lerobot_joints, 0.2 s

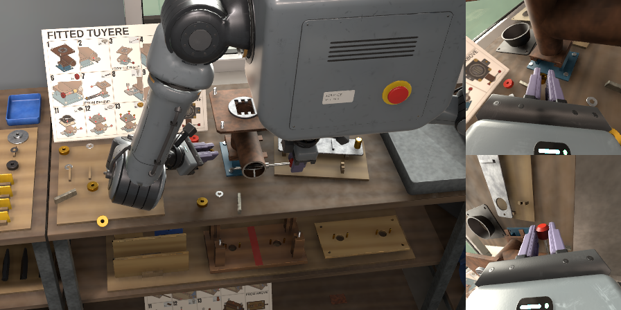R joints 13 26 -71 110 -34 -83 17, 263 -29 920, 29 -1 -96, -96 0 -29, 24. L joints -9 20 -5 71 -53 7 145, 387 164 860, 48 -76 -44, -87 -34 -35, 15. Torso joints 633. Base. Camera -872 362 2075, 71 -15 -69, -17 -99 4
{"right_j1.pos": 12.7, "right_j2.pos": 25.7, "right_j3.pos": -71.1, "right_j4.pos": 109.8, "right_j5.pos": -33.7, "right_j6.pos": -83.1, "right_j7.pos": 16.6, "right_grip.pos": 26, "left_j1.pos": -9.1, "left_j2.pos": 19.8, "left_j3.pos": -4.7, "left_j4.pos": 71.3, "left_j5.pos": -52.7, "left_j6.pos": 6.7, "left_j7.pos": 145.4, "left_grip.pos": 16, "t1.pos": 633.0, "forward.pos": 0.0, "left.pos": 0.0, "turn_left.pos": 0.0}

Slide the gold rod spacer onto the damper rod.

{"right_j1.pos": 12.8, "right_j2.pos": 25.6, "right_j3.pos": -71.2, "right_j4.pos": 109.8, "right_j5.pos": -33.6, "right_j6.pos": -82.9, "right_j7.pos": 16.6, "right_grip.pos": 1, "left_j1.pos": -10.1, "left_j2.pos": 21.6, "left_j3.pos": -6.4, "left_j4.pos": 75.1, "left_j5.pos": -50.9, "left_j6.pos": 4.6, "left_j7.pos": 139.8, "left_grip.pos": 0, "t1.pos": 633.0, "forward.pos": 0.0, "left.pos": 0.2, "turn_left.pos": 0.0}
